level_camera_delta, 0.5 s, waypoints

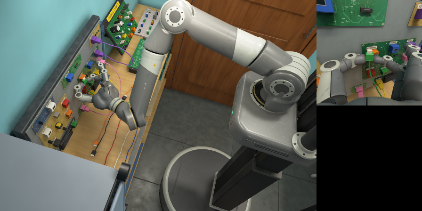R -212 870 682, -79 7 61, 61 0 79, 13, tips 0 -19 157, 30 97 175, 0 17 158, -30 105 172. Base. Camera 1946, 10 83 56, 99 -11 0

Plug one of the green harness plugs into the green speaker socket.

R510499493501500501487t500503499i500506497m500496500r500508495 B500500500
